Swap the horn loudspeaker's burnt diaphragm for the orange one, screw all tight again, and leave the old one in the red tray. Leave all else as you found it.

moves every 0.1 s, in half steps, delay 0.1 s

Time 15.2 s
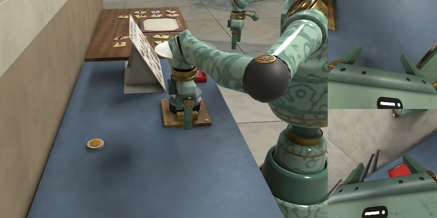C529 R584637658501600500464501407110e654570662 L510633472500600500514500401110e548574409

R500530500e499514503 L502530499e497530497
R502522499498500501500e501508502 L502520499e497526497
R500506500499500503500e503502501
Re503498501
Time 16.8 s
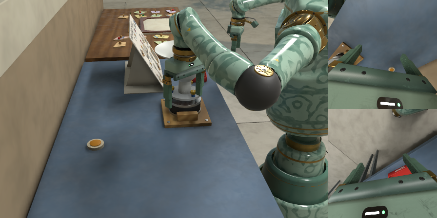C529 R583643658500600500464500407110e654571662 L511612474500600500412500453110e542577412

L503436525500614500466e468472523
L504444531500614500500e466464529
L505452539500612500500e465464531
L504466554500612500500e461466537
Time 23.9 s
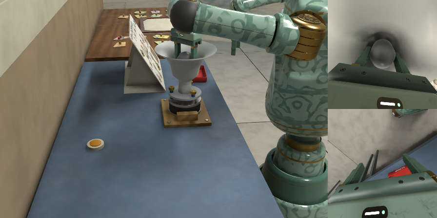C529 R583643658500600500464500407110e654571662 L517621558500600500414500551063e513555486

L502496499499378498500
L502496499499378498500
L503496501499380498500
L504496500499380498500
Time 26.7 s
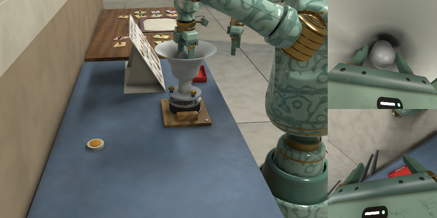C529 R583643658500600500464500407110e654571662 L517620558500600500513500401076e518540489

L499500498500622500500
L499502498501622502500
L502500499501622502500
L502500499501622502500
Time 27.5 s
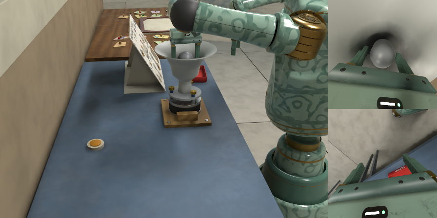C529 R583643658500600500464500407110e654571662 L517620558500600500400500507076e512559485

L500500500501624502500
L500500500501624502500
L502500499501622502500
L501500497501622502500
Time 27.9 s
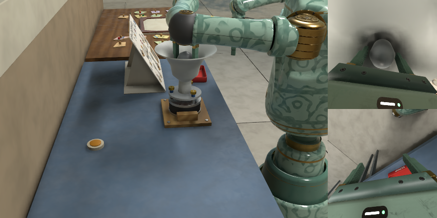C529 R583643658500600500464500407110e654571662 L517620558500600500443500582076e511568485

L499500498501622502500
L499500498500622500500
L500500500500622500500
L502500499501622502500
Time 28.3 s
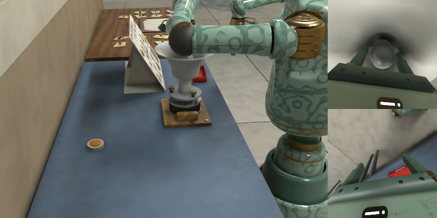C529 R583643658500600500464500407110e654571662 L517620558500600500528500596076e511576486

L502500499501622502500
L500500500501622502500e508546510
L500500500500622500500
L500500500500622500500e507532508
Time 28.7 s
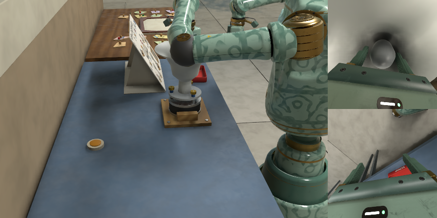C529 R583643658500600500464500407110e654571662 L517620558500600500592500539076e513585488

L502500499501622502500e503514503
L501500497501614502460
L499500498500574500460
L500500500500530500460
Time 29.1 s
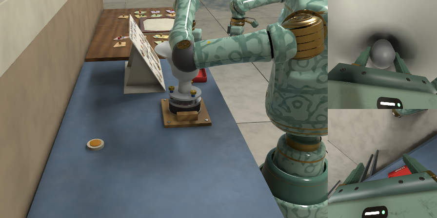C529 R584643658500600500464500407110e654571662 L517620558500600500594500466063e514588489

L500500500500504500490
L500500500500490500490
L499500498500448500490
L499500498500404500500
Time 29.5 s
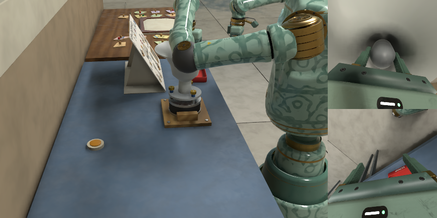C529 R583643658500600500464500407110e654571662 L517620558500600500597500477063e513587488

L499500498500382500500
L499498498499380498500
L499498498499378498500
L499498498499378498500e495458493
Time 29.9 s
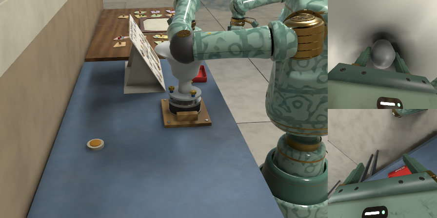C529 R584643658500600500464500407110e654571662 L517620558499600500580501559063e511577486

L499498498499378498500
L499498498499378498500
L499498498499378498500
L499498498499378498500
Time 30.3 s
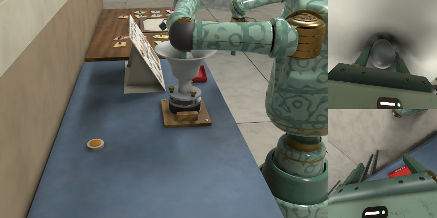C529 R584643658500600500464500407110e654571662 L517620558500600500505500600063e511568486

L499498498499378498500
L499498498500378500500
L499498498499378498500
L499498498499378498500
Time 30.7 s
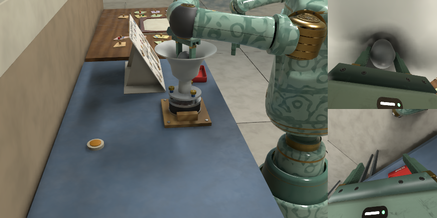C529 R583643658500600500464500407110e654571662 L517620558500600500426500567063e512559485

L499498498499378498500
L499498498499378498500
L501498497499378498500
L501498497499378498500
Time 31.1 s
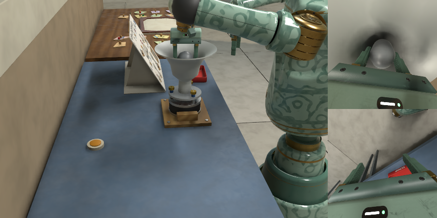C529 R583643658500600500464500407110e654571662 L517620558499600500401499485063e514550487

L501498497499378496500
L501498497500378496500
L501498497501378497500
L502498499501380497500
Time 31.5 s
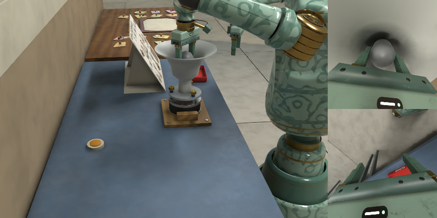C529 R583643658500600500464500407110e654571662 L516620558499600499450499413063e518540489

L502498499501380497500
L502498499501380497500e510482503
L502498499502378499500e500498496
L502498499502380499500
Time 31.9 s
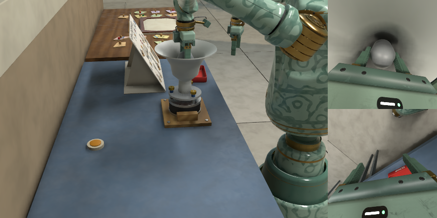C529 R583643658500600500464500407110e654571662 L516620558500600499536500407063e521536491

L502498499502380499500
L502498499502388499500
L502498499500428500500
L502498499500474500500
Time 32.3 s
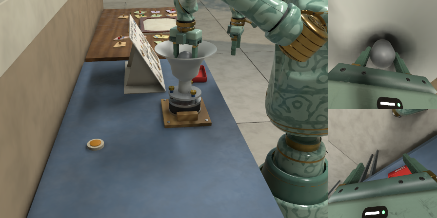C529 R583643658500600500464500407110e654571662 L516620557500600500590500456063e525529494

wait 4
L504498500
hold
hold
L504498500500500500513
hold
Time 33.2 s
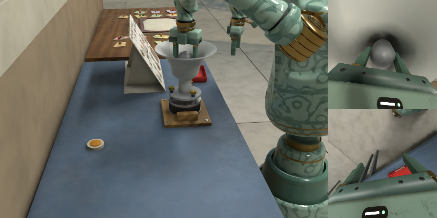C529 R583643658500600500464500407110e654571662 L516620557500600500590500457063e525529494

hold
hold
L499498498500526500500
L499498498500574500500
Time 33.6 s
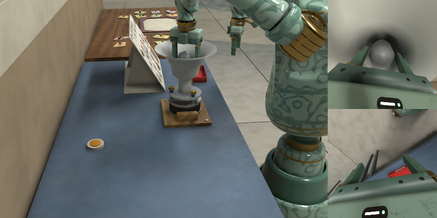C529 R583643658500600500464500407110e654571662 L517620558500600500590500456076e525529494

L499500498500608500500
L499500498501620502500e472540479
L499500498501622502500
L502498499501624502500
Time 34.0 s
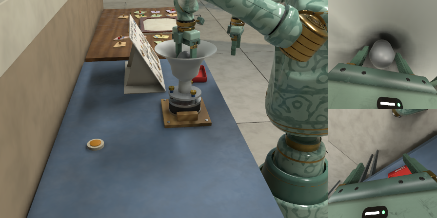C529 R583643658500600500464500407110e654571662 L517620558500600500534500406076e519538490

L500500500500622500500
L499500498500622500500
L499500498501622502500
L501500497501622502500
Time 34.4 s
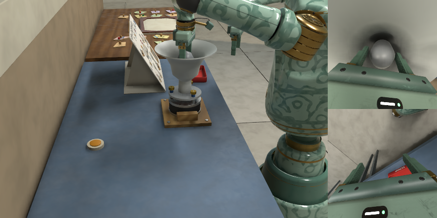C529 R583643658500600500464500407110e654571662 L517620558500600500448500414076e515548486

L502500499500622500500
L500500500500622500500
L500500500501622502500
L502500499501622502500
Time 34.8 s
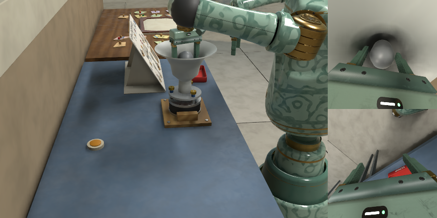C529 R583643658500600500464500407110e654571662 L517620558501600500401501486076e512557485

L502500499501622502500
L500500500500622500500
L500500500500622500500
L500500500501622502500
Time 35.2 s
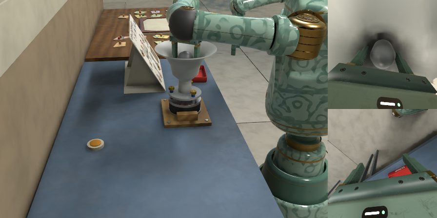C529 R583643658500600500464500407110e654571662 L517620558501600500426501567076e511566485

L501500497501622502500
L501498497501624502500
L500498500500624500500
L501500502500622500500
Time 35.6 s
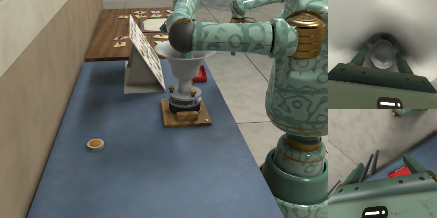C529 R583643658500600500464500407110e654571662 L517620558500600500506500600076e511574486

L502500499501622502500e506548509
L502500499501622502500
L500500500500622500500
L500500500500622500500
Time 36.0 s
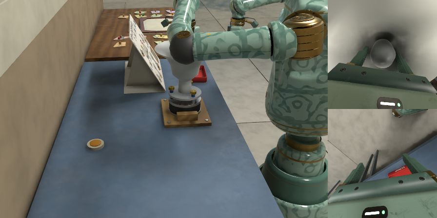C529 R583643658500600500464500407110e654571662 L517620558500600500581500558076e512583488

L500500500500622500500e504520505
L502500499501622502500e503512501
L502500499501596502460e500506500
L502500499500550500460
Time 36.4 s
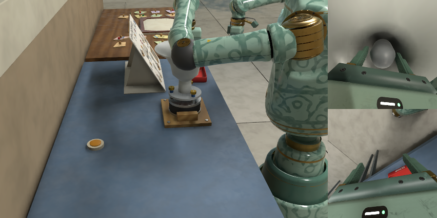C529 R583643658500600500464500407110e654571662 L517620558500600500597500476076e513587489

L500498500500514500460
L502498499499500498490
L502498499499472498490
L502498499499426498490
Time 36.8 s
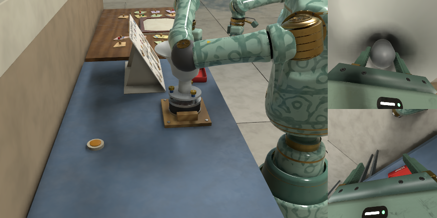C529 R583643658500600500464500407110e654571662 L517620558499600500594501465063e513586488

L502498499499390498500
L502498499499380498500
L502498499501380497500e494460491
L500498500501380497500
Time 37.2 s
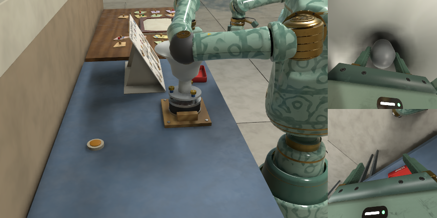C529 R583643658500600500464500407110e654571662 L517620558499600500591501541063e511577486

L500498500501378497500
L500496500501378497500
L499496498501380497500
L499496498502380499500
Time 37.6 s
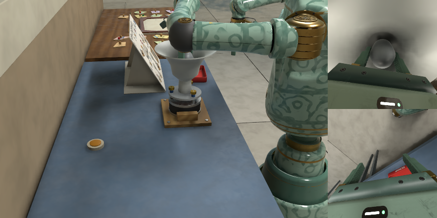C529 R584643658500600500464500407110e654571662 L517620558500600499526501597063e511567486

L499496498502380499500e502466495
L499496498502380499500
L499496498500380500500
L499496496500380500500
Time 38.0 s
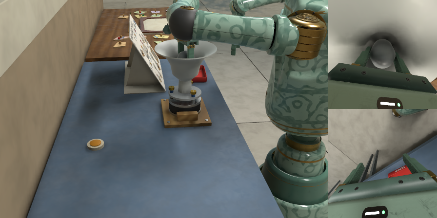C529 R583643658500600500464500407110e654571662 L517620558500600500441501581063e512559486

L500496496500380500500
L500496496500380500500
L500496496499380498500
L502496495499380498500
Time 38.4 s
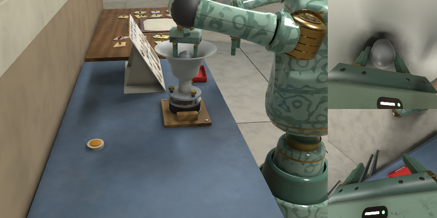C529 R583643658500600500464500407110e654571662 L517620558500600500400500506063e514550486

L502496495499380498500
L503496497499380496500
L505496496499380496500
L505496496500380496500
